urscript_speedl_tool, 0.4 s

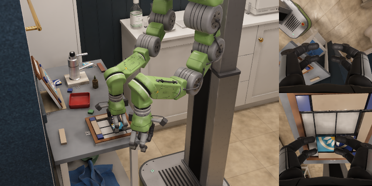R -107 1028 1323, 0 100 0, -35 0 94, 47, tips 18 -32 131, 18 31 131, -18 31 131, -18 -31 131. L 3 911 1064, 0 100 1, -32 1 -95, 30, tips 18 23 130, 18 -23 130, -18 -23 131, -18 23 130. Base. Camera 1049, 0 54 84, 100 1 0

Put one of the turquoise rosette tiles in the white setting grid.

speedl(in_tool([0.002, 0.001, -0.025, 0.00, 0.00, 0.00]), a=5) # right
rq_move(123) # right
set_thumb([0.000, -0.023, 0.029]) # right
set_index([0.000, 0.038, 0.038]) # right
set_middle([0.000, 0.037, 0.036]) # right
set_ring([0.000, -0.024, 0.032]) # right
speedl(in_tool([0.000, 0.000, 0.000, 0.00, 0.00, 0.00]), a=5) # left
rq_move(195) # left
set_thumb([0.000, 0.000, 0.000]) # left
set_index([0.000, 0.000, 0.000]) # left
set_middle([0.000, 0.000, 0.000]) # left
set_ring([0.000, 0.000, 0.000]) # left
set_base([0.000, 0.000, 0.000])
